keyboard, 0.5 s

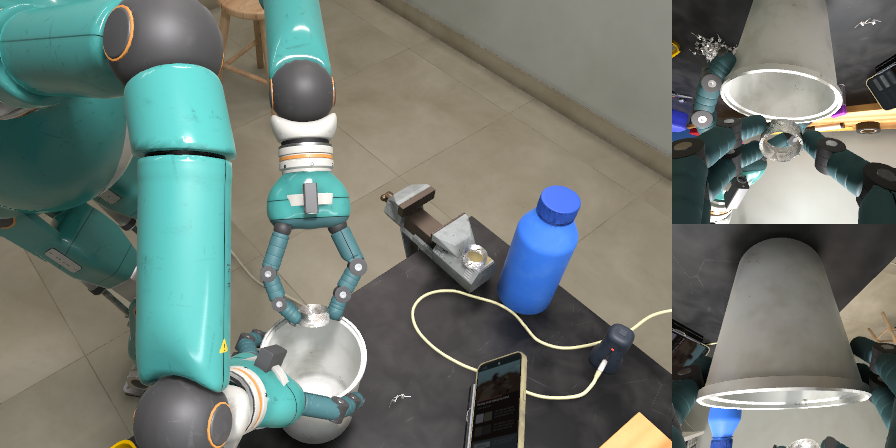R -32 624 332, 36 74 57, -85 0 53, 106, tips 0 -63 146, 12 59 146, -12 61 146. L -22 556 376, 6 65 -75, 99 4 12, 27, tips 0 22 146, 12 -22 147, -12 -23 147. Camera 738, 0 75 67, 100 0 0

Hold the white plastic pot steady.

R> x2 L> a2 f14 s10 k1 e1 x15 thumb 0 2 0 middle 0 0 1
